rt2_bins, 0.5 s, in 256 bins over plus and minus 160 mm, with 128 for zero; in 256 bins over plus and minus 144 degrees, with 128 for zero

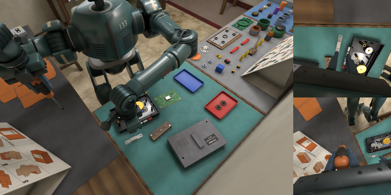R 291 -295 250, -3 0 -100, -3 100 0, 32. L 477 -55 82, 0 0 -100, -100 -7 0, 24. Base. Camera 756 -77 676, -53 18 -83, 39 92 -5

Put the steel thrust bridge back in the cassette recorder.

0 128 128 128 128 128 128 254 139 122 128 128 128 128 199 128 128 128
